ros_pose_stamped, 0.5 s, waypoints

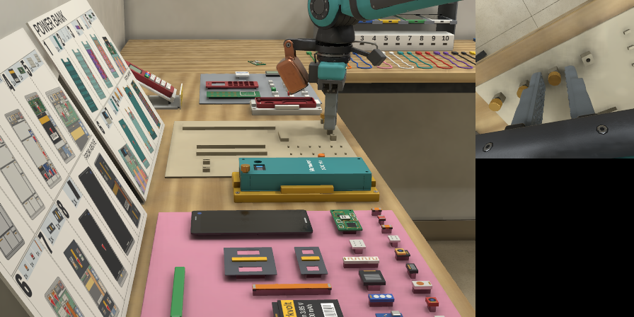R 680 -517 850, 0 0 -100, 1 100 0, 24. Camera 606 818 1208, 18 -93 -31, -98 -19 1
pose: {position: {x: 0.6798, y: -0.5166, z: 0.8503}, orientation: {x: -0.006, y: -1.000, z: -0.001, w: 0.001}}
gripper: {position: 0.0241}

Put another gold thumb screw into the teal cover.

pose: {position: {x: 0.6796, y: -0.5164, z: 0.8504}, orientation: {x: -0.006, y: -1.000, z: -0.001, w: -0.002}}
gripper: {position: 0.0001}
